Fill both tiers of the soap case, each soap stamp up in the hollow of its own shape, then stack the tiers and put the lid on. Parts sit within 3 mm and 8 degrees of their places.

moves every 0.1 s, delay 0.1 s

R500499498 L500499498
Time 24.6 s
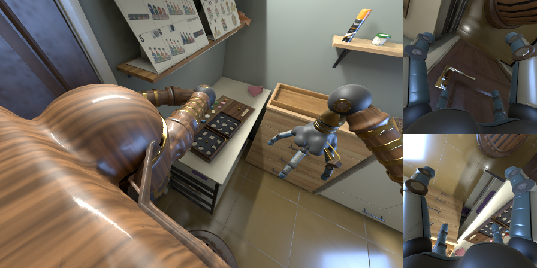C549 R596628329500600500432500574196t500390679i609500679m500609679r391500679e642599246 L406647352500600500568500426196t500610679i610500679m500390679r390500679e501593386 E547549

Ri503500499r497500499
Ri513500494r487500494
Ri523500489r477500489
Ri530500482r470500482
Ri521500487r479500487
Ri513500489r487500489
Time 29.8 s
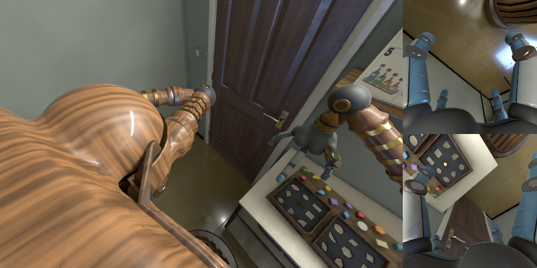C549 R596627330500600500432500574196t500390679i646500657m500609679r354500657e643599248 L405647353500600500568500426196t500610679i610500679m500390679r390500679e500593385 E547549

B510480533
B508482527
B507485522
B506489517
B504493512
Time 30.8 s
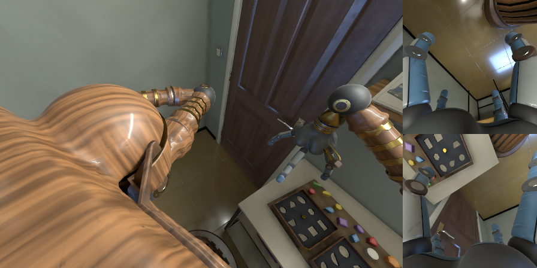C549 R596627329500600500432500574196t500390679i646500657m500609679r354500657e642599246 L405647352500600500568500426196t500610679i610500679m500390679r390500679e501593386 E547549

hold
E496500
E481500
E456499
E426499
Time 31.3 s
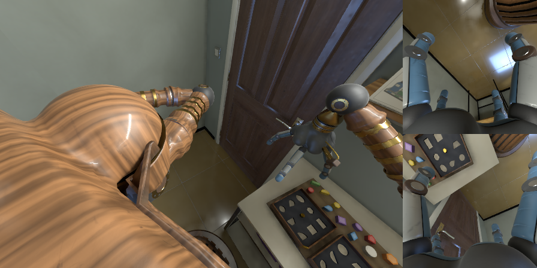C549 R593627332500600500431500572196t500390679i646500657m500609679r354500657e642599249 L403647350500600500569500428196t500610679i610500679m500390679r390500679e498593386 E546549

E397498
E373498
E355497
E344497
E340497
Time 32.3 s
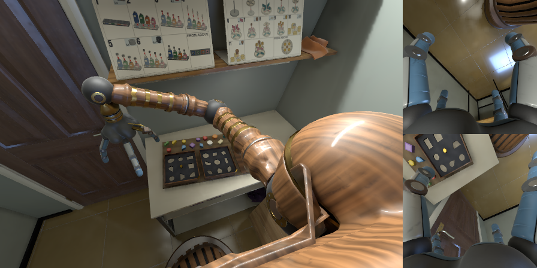C547 R417628341500600500417500445196t500390679i646500657m500609679r354500657e507599374 L365648157500600500583500555196t500610679i610500679m500390679r390500679e347594257 E466547

hold
hold
hold
hold
hold
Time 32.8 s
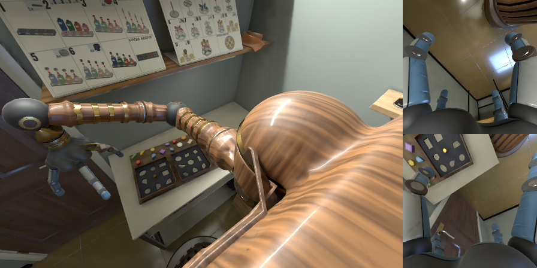C547 R394628320500600500431500427196t500390679i646500657m500609679r354500657e474599372 L385648128500600500568500573196t500610679i610500679m500390679r390500679e345594221 E453547

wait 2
R505500502500501500500t500505500m500496500e503497503
R510502505500503500500t500510500m500490500e509493508
R519504510500507500500t500512500m500489500e520489516
R528507515500510500500t500509500m500489500e530481523
R536510520500513500500t500506500m500489500e542474529
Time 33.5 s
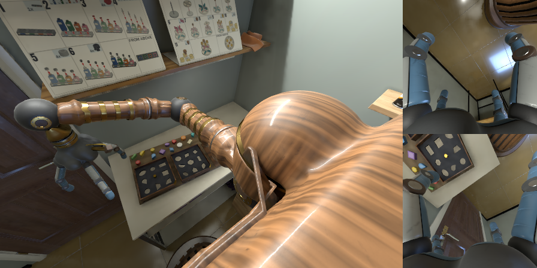C547 R402630324500600501425501434174t500404679i646500657m500597679r354500658e483594379 L385648128500600500568500573196t500610679i610500679m500390679r390500679e345594221 E453547

R542512524499515500500t500505500m500489500e551469530
R545512525499516500500t500505500m500489500e556464528
R546512525499517500500t500507500m500489500e555462522
R545513525499517500500t500508500m500489500e554481515
R545513525499516499500t500508500m500489500e552501509
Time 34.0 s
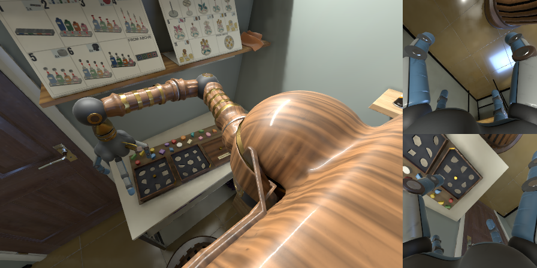C547 R422637336499600501409500458149t500412679i646500658m500581679r354500658e506578391 L385648128500600500568500573196t500610679i610500679m500390679r390500679e345594221 E453547

R545513525499516499500t500508500m500489500
R545513525500517500500t500508500m500489500
R545513525500517500500t500508500m500488500
R545513524500516499500t500508500m500488500e553508496
R544513524500516499500t500508500m500488500e553506493
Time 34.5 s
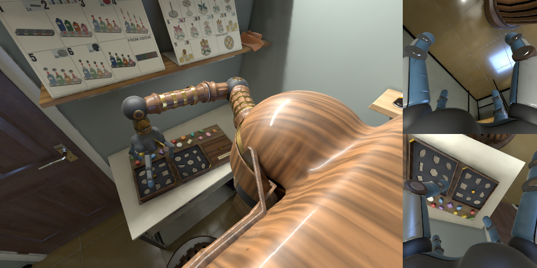C547 R447645349499600500401499489119t500426679i646500658m500564679r354500658e538583393 L385648128500600500568500573196t500610679i610500679m500390679r390500679e344594221 E453547

R544513524500516499500t500511500m500488500e554506490
R544513524500516499500t500512500m500494500
R543513523500516499500t500512500m500495500
R537511520501514499500t500513500
R530509516501511499500t500507498i498500501m500487497r501500501
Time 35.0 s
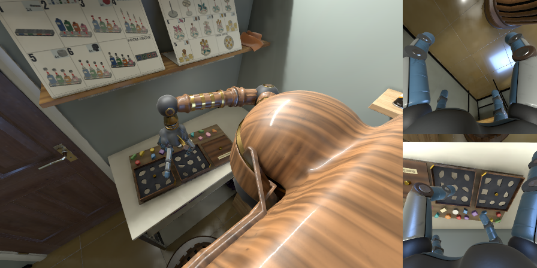C547 R470653363500600500402500520088t500443679i646500658m500551679r354500658e570587386 L385648128500600500568500573196t500610679i610500679m500390679r390500679e344594221 E453547

R519505510500507500500t500502500i499500500m500499500r500500499
R510503505500504500500t500502500i501500499r500500499
R505503502r499500499
R502503500m500503500
R500502499
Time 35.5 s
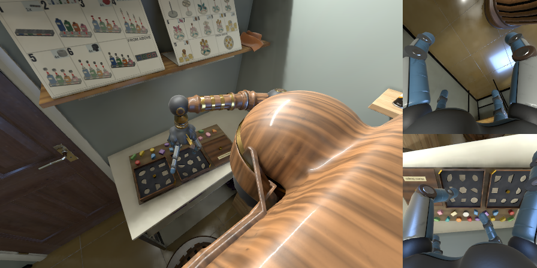C547 R478656367500600500405500530079t500450679i646500657m500549679r354500657e581590381 L385648128500600500568500573196t500610679i610500679m500390679r390500679e344594222 E453547

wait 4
R501499499
hold
R502499498
hold
R501499499
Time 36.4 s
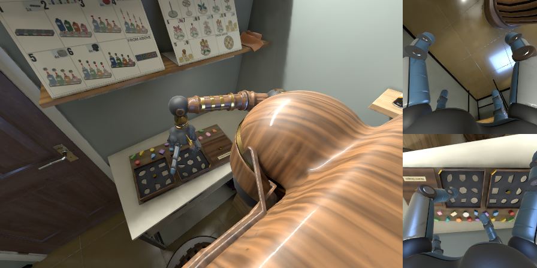C547 R478656367500600500405500530080t500450679i646500657m500550679r354500657e581590381 L385648128500600500568500573196t500610679i610500679m500390679r390500679e344594221 E453547

hold
R500500500500501500500t500503500m500497500
R498503502500503500500t500508500m500492500
R495507506500506500500t500512500m500488500
R490514514500514500500t500512500m500488500e489509503
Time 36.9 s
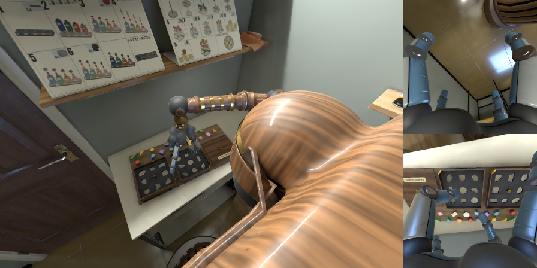C547 R477657368500600500406500533069t500456679i646500657m500545679r354500657e581590381 L385648128500600500568500573196t500610679i610500679m500390679r390500679e344594222 E453547

R484522521501521500500t500511500m500488500e483514504
R477530528501528500500t500501499i498500502m500498499r502500502e477522504
R473536534500534500500t500501500i500500501m500498500r501500500e473529502
R471538536501536501500t500501500m500498500e471529501
R471538536502536501500i499500501m500497500r501500501
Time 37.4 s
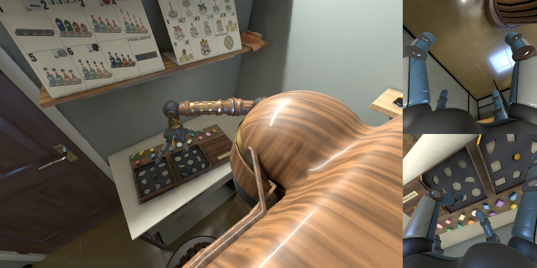C547 R465673383501600499434502575049t500466679i646500657m500535679r355500658e571600382 L385648128500600500568500573196t500610679i610500679m500390679r390500679e344594221 E453547

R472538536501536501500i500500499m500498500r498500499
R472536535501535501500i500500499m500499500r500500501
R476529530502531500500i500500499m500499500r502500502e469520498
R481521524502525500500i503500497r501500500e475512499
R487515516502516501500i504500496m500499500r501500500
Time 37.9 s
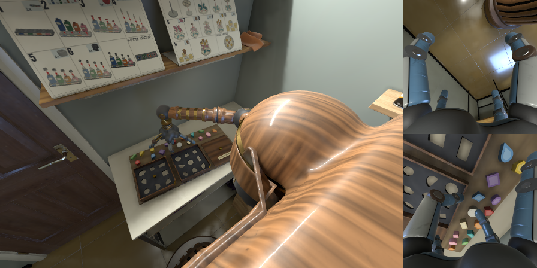C547 R450692402501600498493502600045t500468679i640500663m500532679r355500659e553615381 L385648128500600500568500573196t500610679i610500679m500390679r390500679e344594221 E453547

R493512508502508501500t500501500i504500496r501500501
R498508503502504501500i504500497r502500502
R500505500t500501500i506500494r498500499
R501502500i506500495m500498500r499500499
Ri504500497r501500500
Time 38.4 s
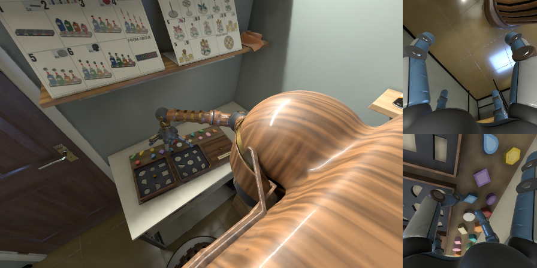C547 R447698405501600500506500600043t500469679i641500662m500531679r356500659e548619380 L385648128500600500568500573196t500610679i610500679m500390679r390500679e344594221 E453547

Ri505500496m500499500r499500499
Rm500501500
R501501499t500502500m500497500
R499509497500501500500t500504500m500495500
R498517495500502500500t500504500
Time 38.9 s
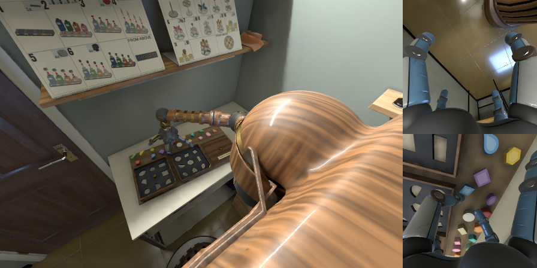C547 R447699405500600500506500600039t500470679i645500659m500529679r354500658e548619380 L385648128500600500568500573196t500610679i610500679m500390679r390500679e344594221 E453547

R498516496t500504500m500495500
R500510498t500503501m500495500
R501510500t500501502m500495500
R501510502501501500500t500500503m500495500e498501500
Rt500500503m500494500
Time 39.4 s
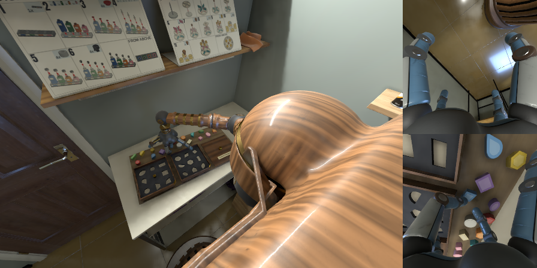C547 R446703405500600498507502600021t500480676i644500659m500521679r354500658e546622380 L384648129500600500568500573196t500610679i610500679m500390679r390500679e344594223 E453547

Rt500500503m500494500
Rt500500502m500494499
Rt500500502m500494499
Rt500500503m500494500
Rm500495500
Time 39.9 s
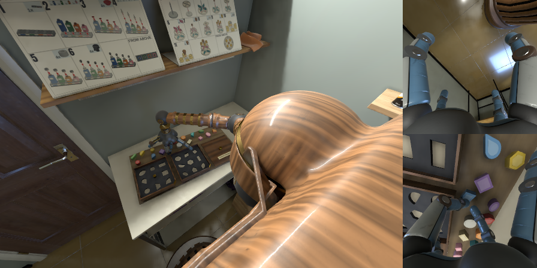C547 R446703405500600498508502600005t500488675i644500659m500512679r354500658e547622380 L385648129500600500568500573196t500610679i610500679m500390679r390500679e344594223 E453547

Rt500498504m500495500
R502508501t500496505m500495500
Rt500502502
R501495498t500505500
R501489498t500506499m500499499
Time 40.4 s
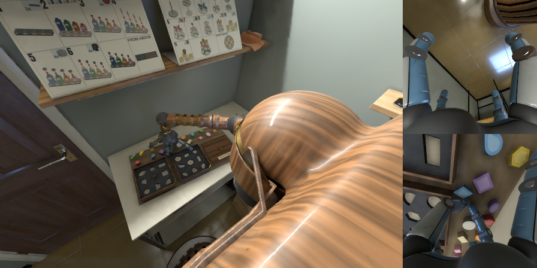C547 R447705404500600499508501600000t500488679i644500659m500507680r354500658e547622378 L385647128500600500568500573196t500610679i610500679m500390679r390500679e345594221 E453547

R501482499t500502499i501500499m500497498
R501476500t500501499m500497498r502500502
R501474500500499500500t500501499i500500499r503500503
R503479499500495500500i500500499r503500503e502487507
R507486498500490500500i501500499r501500501
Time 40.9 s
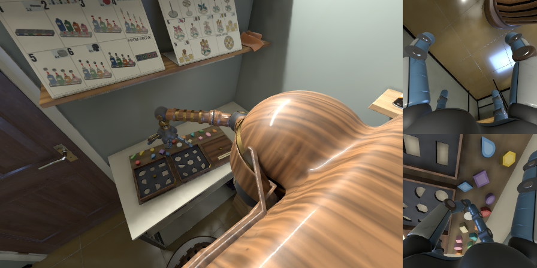C547 R447694404500600500506500600000t500490679i642500661m500507679r356500659e548619380 L385648128500600500568500573196t500610679i610500679m500390679r390500679e344594221 E453547

R513491496500481500500
R519494494500471500500
R523497492499462500500e519484503
R527499492499456499500e521480504
R528500492500454499500e523480502
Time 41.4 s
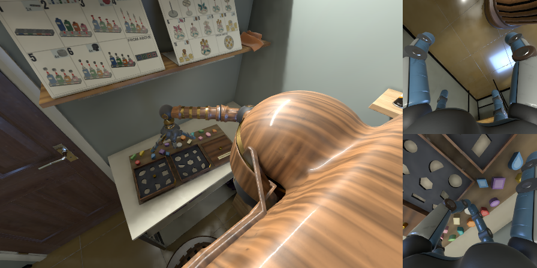C547 R456690401500600500454500589000t500490679i641500662m500507679r357500660e557611382 L385647128500600500568500573196t500610679i610500679m500390679r390500679e344594221 E453547

R528500491500453500500e523482500
R528499491499453500500e522480500
R527499491499456499500e520480500
R522500492500463499500e516483500
R517502494500471500500
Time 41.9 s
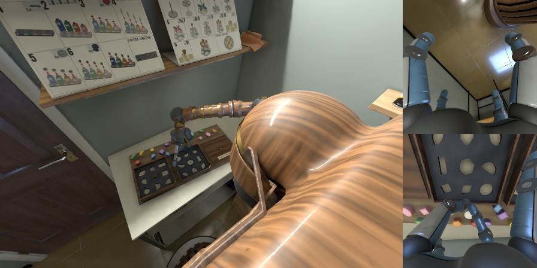C547 R470691397500600501402500521000t500490679i641500662m500507679r357500660e571600382 L385648128500600500568500573196t500610679i610500679m500390679r390500679e344594221 E453547

R511504496499481500500
R506507497499490500500
R503511499
R501512500
R500510499
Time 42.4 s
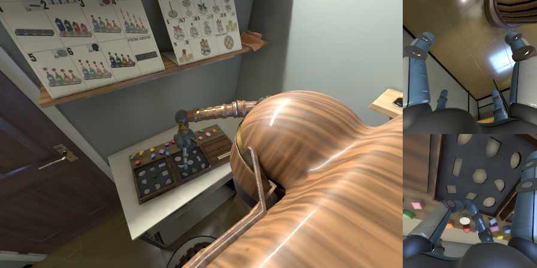C547 R475695396500600500400500495000t500490679i641500662m500507679r357500660e575598381 L385647128500600500568500573196t500610679i610500679m500390679r390500679e344594221 E453547

R501508499
R501504499
R501501499
hold
hold
R501494500
